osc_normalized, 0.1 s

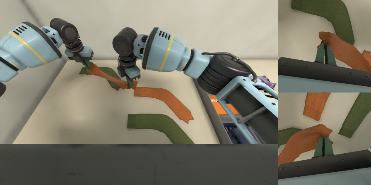R 500 44 963, -1 0 -100, -83 -55 1, 3. L 635 291 962, 17 -1 -98, -1 -100 1, 5. Base. Head 0 54. Camera 166 0 1346, 59 0 -81, 0 -100 0

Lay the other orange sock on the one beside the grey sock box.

[0.015, -0.090, 0.004, 0.000, 0.000, 0.000, 0.99, 0.014, -0.088, 0.006, 0.005, -0.011, -0.004, 0.87, 0.000, 0.000, 0.000, 0.000, 0.000]
